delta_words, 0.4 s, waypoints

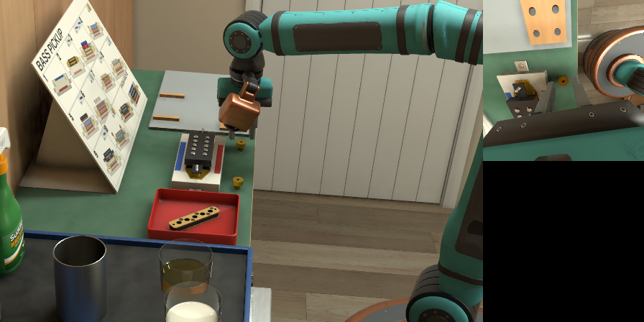R 54 815 1526, 1 100 0, 99 -1 11, 33. Camera 858, 3 50 86, 100 -7 0

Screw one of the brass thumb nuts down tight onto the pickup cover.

R down 17 away 1
